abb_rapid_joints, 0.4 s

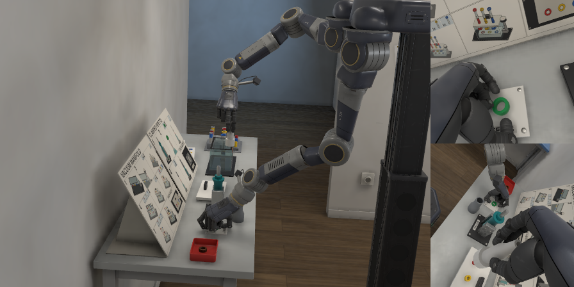R joints 57 92 -130 69 -27 58 70, 453 -319 276, 0 0 -100, 2 100 0, 16, tips 15 29 124, 24 60 126, 6 60 125, -11 43 56, -22 42 51. L joints -54 19 39 38 123 23 -98, 480 0 1, 7 -24 -97, -95 -30 0, 25, tips 16 -19 106, 17 -75 107, 7 -43 74, -10 -40 66, -21 -39 60. Torso joints 806. Base. Camera 366 1765 831, 7 -96 -28, -100 -8 3
T_ROB_R: MoveAbsJ [57.1,91.7,-130.2,69.0,-26.9,58.3,70.4], vmax, fine, tool0;
T_ROB_R: g_MoveTo 15.9;
T_ROB_R: Set_thumb [15.1,29.3,124.0];
T_ROB_R: Set_index [23.8,59.9,125.7];
T_ROB_R: Set_middle [5.8,60.5,125.0];
T_ROB_R: Set_ring [-10.5,43.3,55.7];
T_ROB_R: Set_little [-22.0,41.7,51.0];
T_ROB_L: MoveAbsJ [-54.1,19.0,38.8,38.4,123.3,23.1,-97.7], vmax, fine, tool0;
T_ROB_L: g_MoveTo 24.7;
T_ROB_L: Set_thumb [16.2,-19.3,105.8];
T_ROB_L: Set_index [16.5,-74.9,107.1];
T_ROB_L: Set_middle [6.6,-43.2,73.7];
T_ROB_L: Set_ring [-9.8,-40.1,65.8];
T_ROB_L: Set_little [-21.5,-38.8,59.5];
Set_torso [805.5];
Set_base [0.0,0.0,0.0];

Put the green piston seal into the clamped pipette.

T_ROB_R: MoveAbsJ [57.0,91.7,-130.2,68.9,-26.9,58.4,70.5], vmax, fine, tool0;
T_ROB_R: g_MoveTo 1.1;
T_ROB_R: Set_thumb [16.3,43.2,120.0];
T_ROB_R: Set_index [22.4,52.8,123.4];
T_ROB_R: Set_middle [6.5,54.6,122.6];
T_ROB_R: Set_ring [-10.8,43.7,55.5];
T_ROB_R: Set_little [-21.4,41.4,51.3];
T_ROB_L: MoveAbsJ [-53.9,19.1,38.7,37.6,121.6,22.9,-96.0], vmax, fine, tool0;
T_ROB_L: g_MoveTo 17.4;
T_ROB_L: Set_thumb [17.1,-23.4,106.8];
T_ROB_L: Set_index [16.7,-66.6,107.4];
T_ROB_L: Set_middle [6.6,-43.2,73.6];
T_ROB_L: Set_ring [-9.8,-40.0,65.8];
T_ROB_L: Set_little [-21.3,-38.8,59.5];
